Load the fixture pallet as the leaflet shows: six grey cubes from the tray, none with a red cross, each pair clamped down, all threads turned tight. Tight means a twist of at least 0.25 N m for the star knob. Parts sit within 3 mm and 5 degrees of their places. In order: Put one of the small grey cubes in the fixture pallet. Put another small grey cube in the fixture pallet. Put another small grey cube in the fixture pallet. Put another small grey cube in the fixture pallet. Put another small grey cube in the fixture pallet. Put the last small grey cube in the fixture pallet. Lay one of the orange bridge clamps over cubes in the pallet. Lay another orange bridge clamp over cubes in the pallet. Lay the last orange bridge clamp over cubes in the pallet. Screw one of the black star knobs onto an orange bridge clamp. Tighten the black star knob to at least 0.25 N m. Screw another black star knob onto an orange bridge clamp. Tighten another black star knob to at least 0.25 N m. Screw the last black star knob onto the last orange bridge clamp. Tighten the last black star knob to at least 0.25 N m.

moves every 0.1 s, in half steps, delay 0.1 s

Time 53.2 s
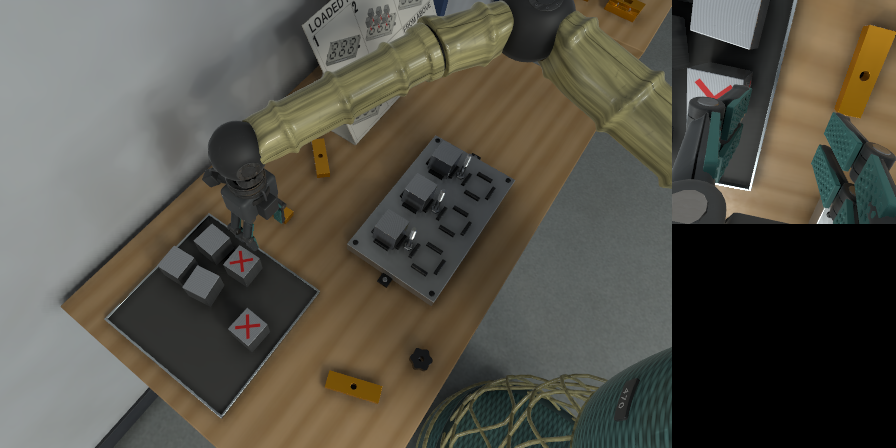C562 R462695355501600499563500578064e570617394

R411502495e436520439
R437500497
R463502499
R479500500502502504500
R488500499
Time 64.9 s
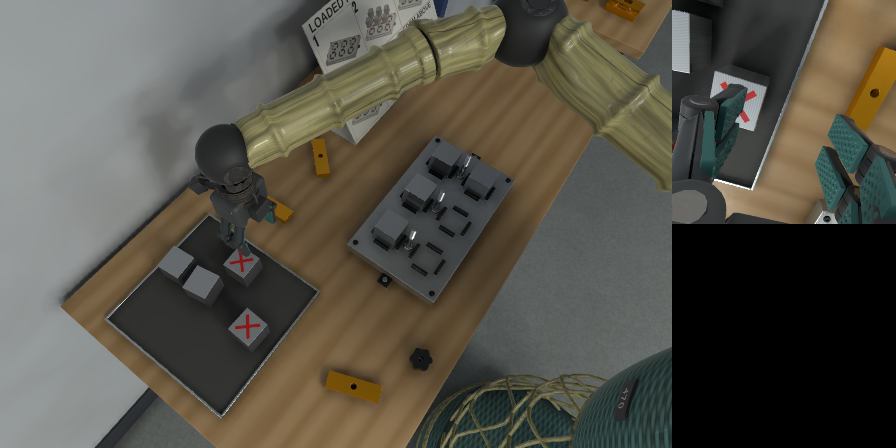C562 R458694350501600499554500584070e566617390

R387510467501498502500e414530405
R396510469501498502500e424530404
R415508477502498504500e437524416
R440504484
R464502492
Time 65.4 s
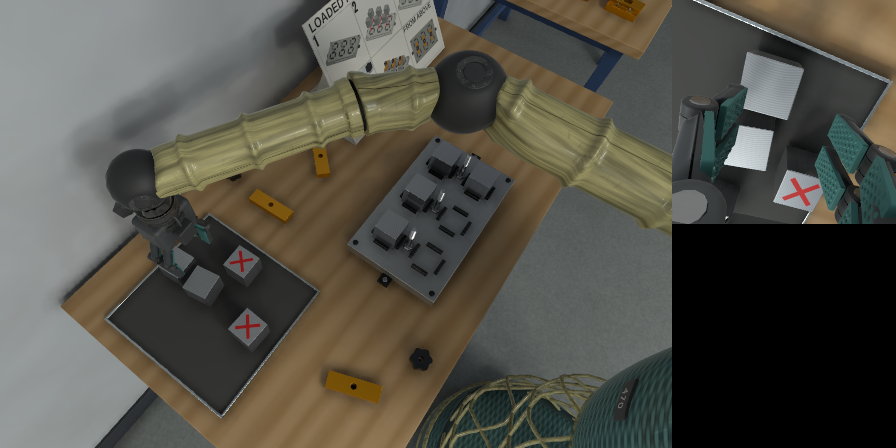C562 R431696342501600499552500585070e547624365

R480500497
R491502500
hold
hold
R501498502
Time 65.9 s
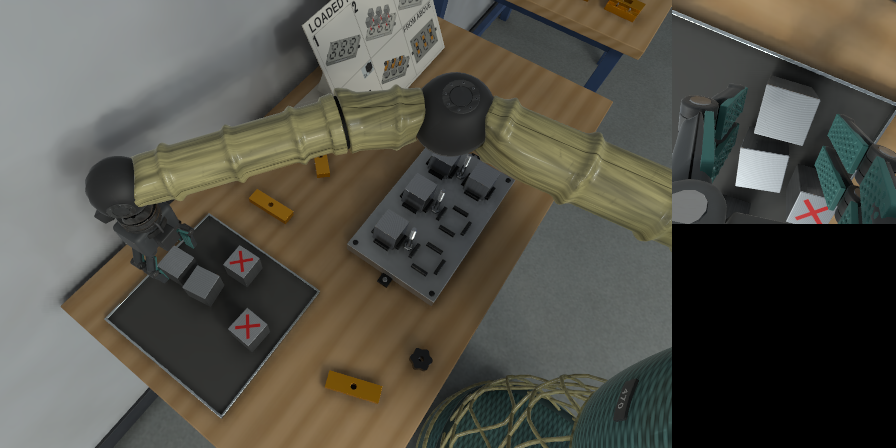C562 R427697341500600500552500585070e545625362

hold
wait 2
R501500502
hold
hold
R502502499
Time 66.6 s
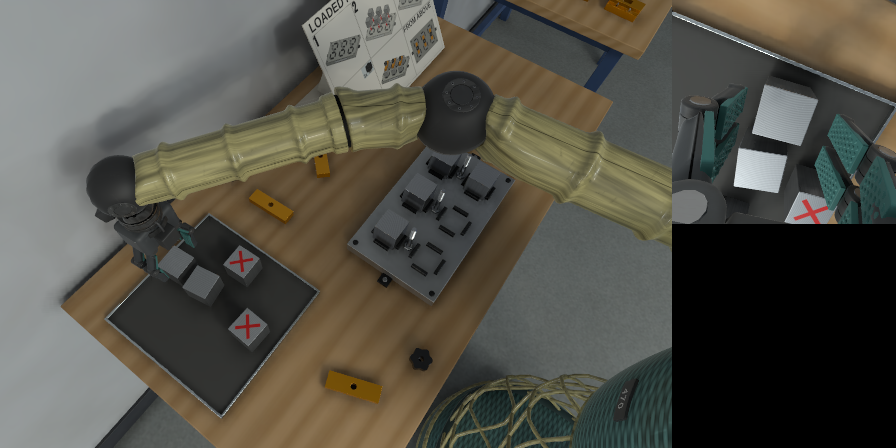C562 R427697341500600500553500585070e545625363

R502514499
R500530500500498500500
R500542500
R500546500e495532498
R500538500
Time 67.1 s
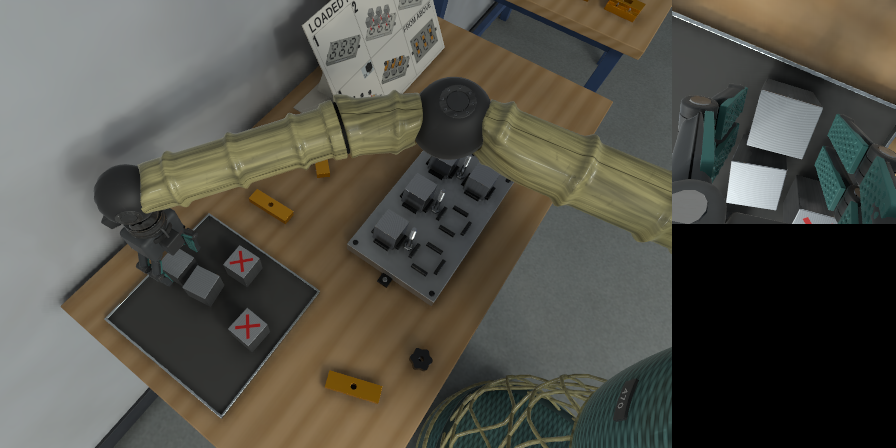C562 R427705341500600500552500586070e544629362

R500526500500500500500
R502514499
hold
hold
R500498500500500500468
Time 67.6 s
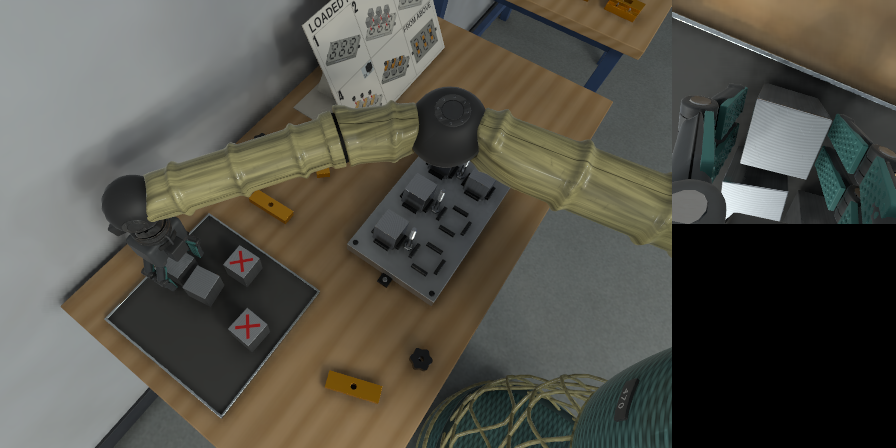C562 R427709341500600500552500586070e544631362

hold
hold
hold
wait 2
R500480500
R503456501
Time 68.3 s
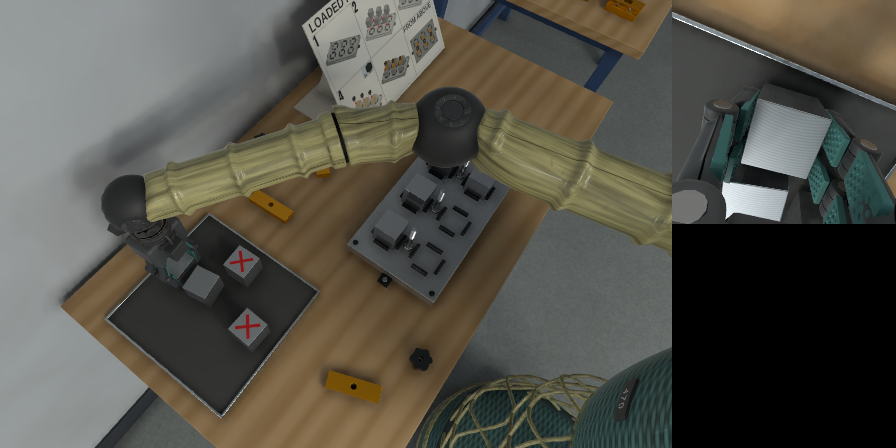C562 R427708341500600500552500586051e544631362

R515424503e514454522
R537406505e531444547
R573422514500502500500e559444582
R604454522e579452603
R621476524497504499500e590460606
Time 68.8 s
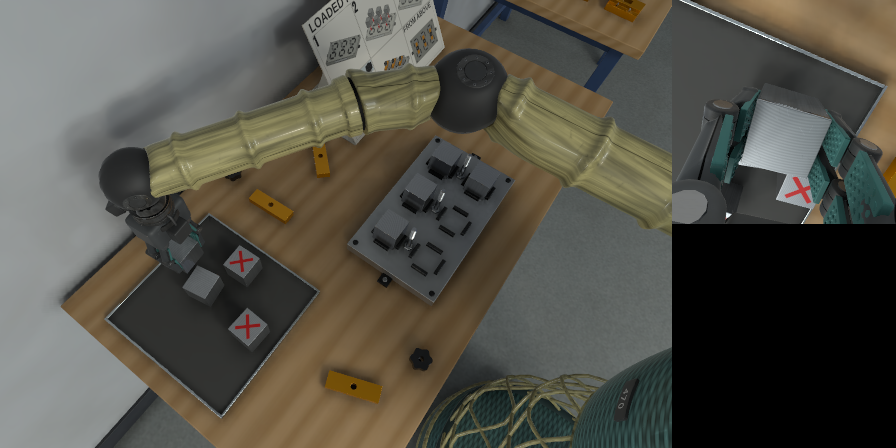C562 R438691343499600501552499585051e556617379

R625480522e592466596
R625482522498502496500e591474586
R625484522498502496500e594476579
R625484522e595480572
R628484523499502498500e599482568
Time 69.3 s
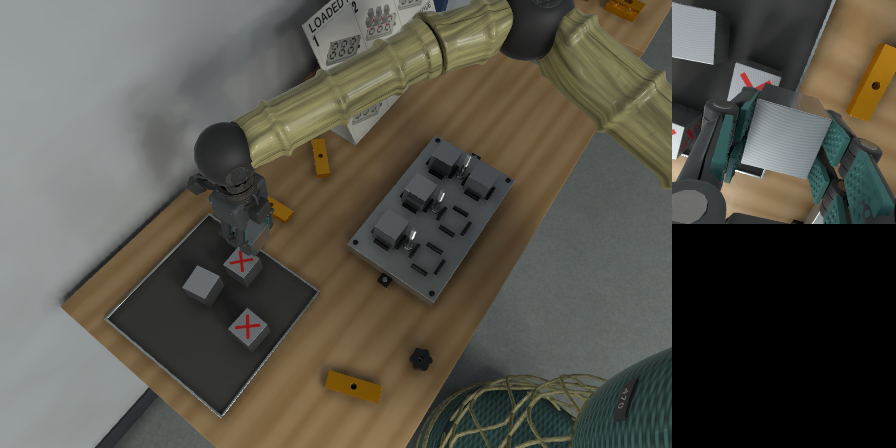C562 R471686350499600500554500584051e582609403

R625482522499504498500e600482560
R625482522e604482556
R622484521501502497500e603486550
R622484521501504497500e605490544
R625484522e610492541
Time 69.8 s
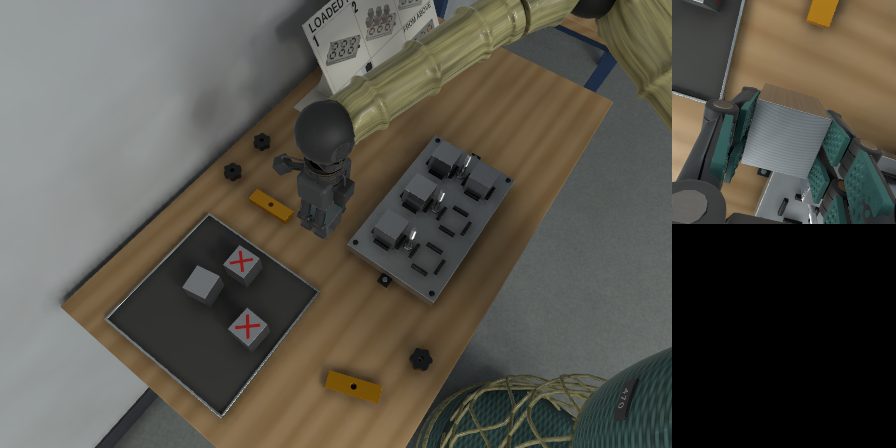C562 R505682356499600501557500582051e611605418

R625482522498502496500e618496539
R625484522498502496500e616498531
R625488522499504498500e620502525
R624492520e625510522
R624496520499502498500e627518517
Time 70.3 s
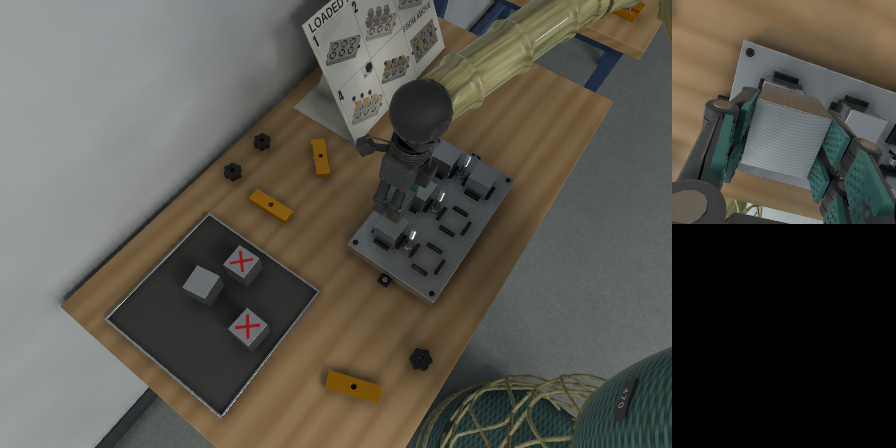C562 R538679363499600500559500581051e644606426

R622504521e628526511
R615520521501502497500
R582552513
R547578507499502498500
R519574501e514536504
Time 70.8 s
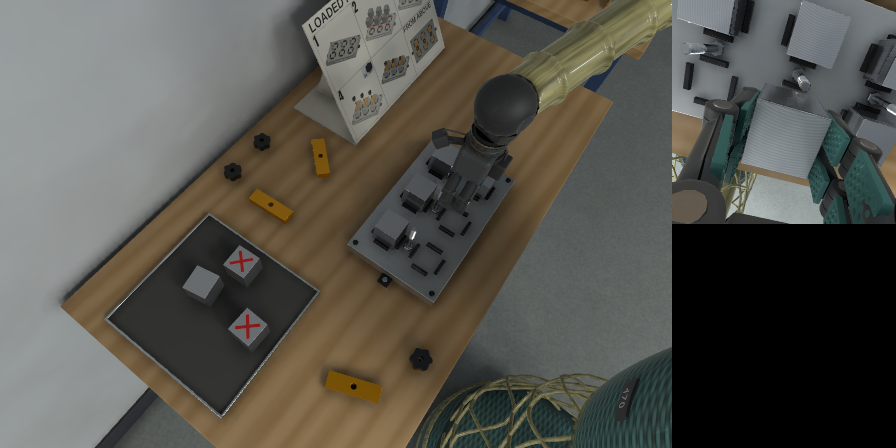C562 R566687368499600500560500580051e669614428

R509552500
R506528499
R502512499
R499504498
R499500498
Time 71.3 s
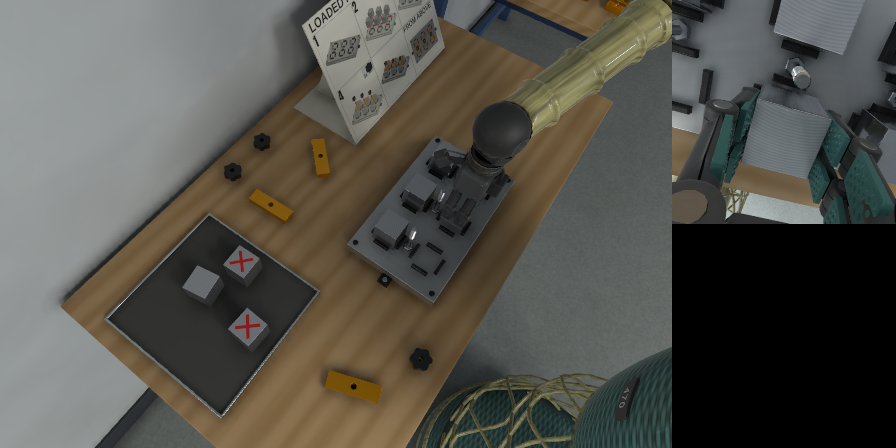C562 R568698369500600500561500580051e669618429

hold
hold
hold
hold
R498496496
hold
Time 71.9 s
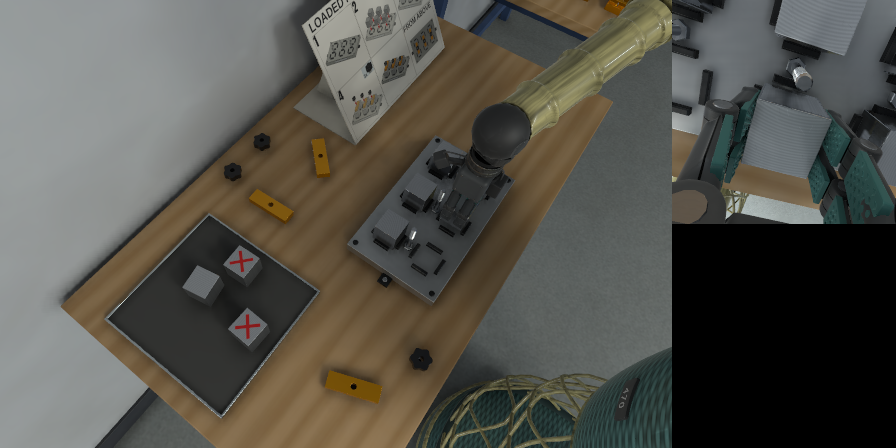C562 R568698368500600500561500580051e669618429

hold
hold
R501506497
R501514497
R501518497
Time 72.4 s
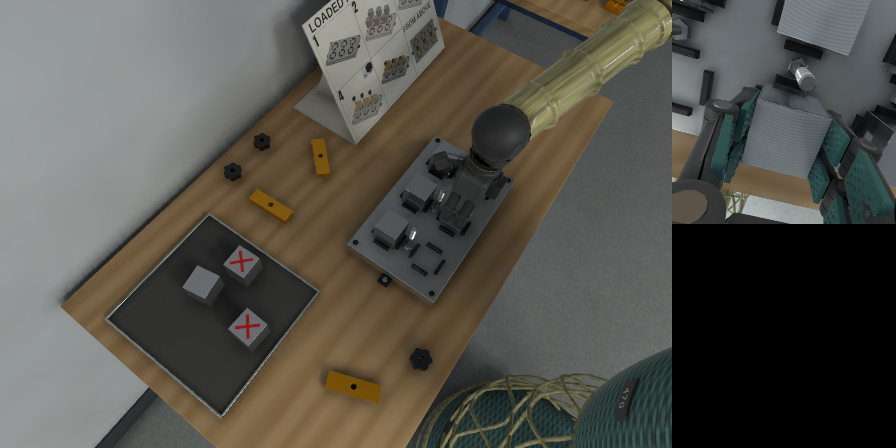C562 R568700368500600500560500580051e669619429

R501518497
R502514499
R500510500
hold
hold
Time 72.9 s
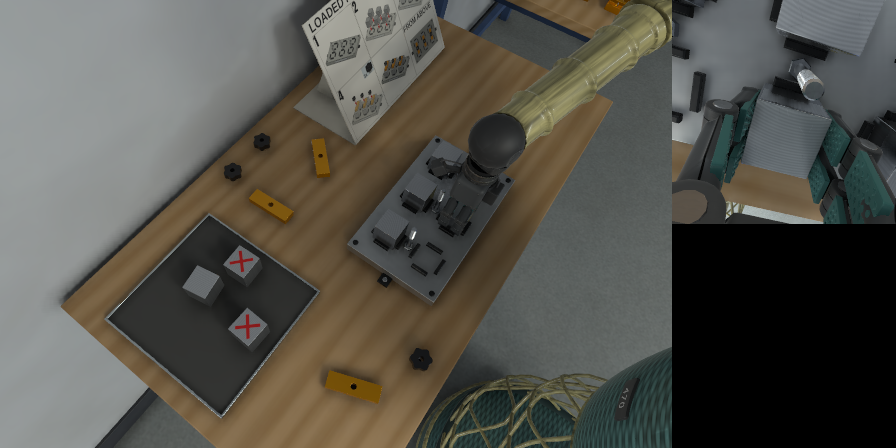C562 R568704368500600500560500580051e668620429

hold
hold
R499502498500500500516
hold
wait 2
R502488499
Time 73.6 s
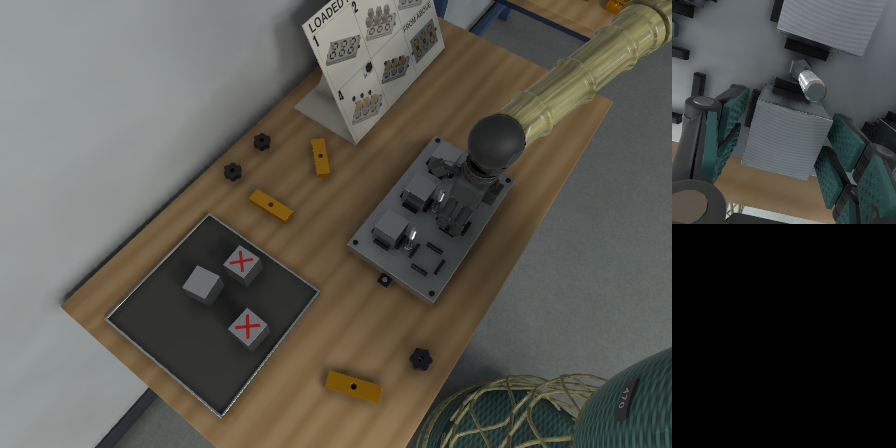C562 R568704368500600500560500580067e668620429

R502468499
R495438498500502500500e508482498
R484410495500504500500e495470496
R454418486500512500500e455462497
R414456473502526499500e397464498
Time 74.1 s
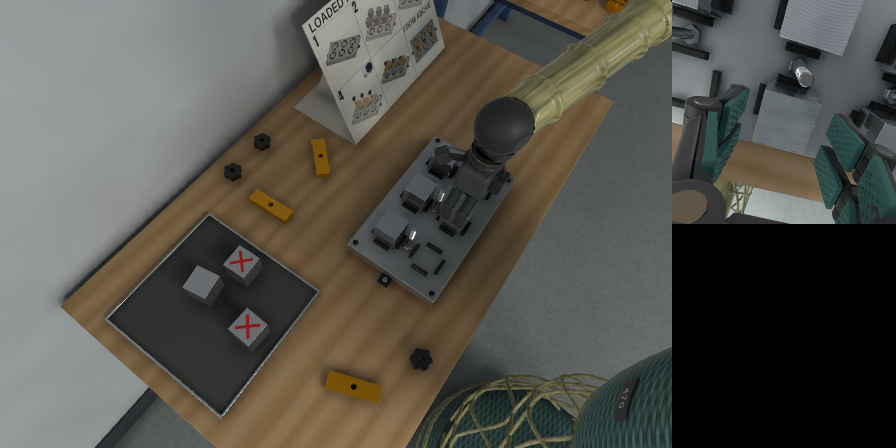C562 R565689367499600500563501578067e665613428

R383488467501536497500
R375498464499538498500
R377498463500538500500e365482481
R377500463501538502500e371488475
R375506464501538502503e374490467
